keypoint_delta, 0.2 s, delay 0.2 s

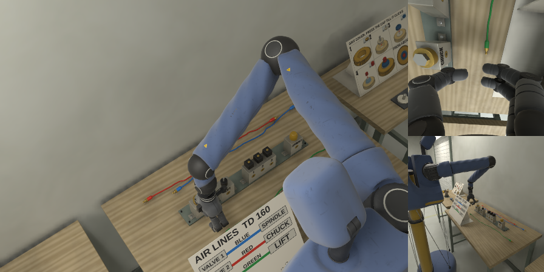R -107 1552 815, 0 100 0, 60 0 -80, 26, tips 0 -27 159, 15 21 160, -15 21 160. Base. Camera 1675, -7 78 62, 100 9 0

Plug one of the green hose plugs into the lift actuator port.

R551566508499500494501500506t500504500i500500500m500500500 B500500500
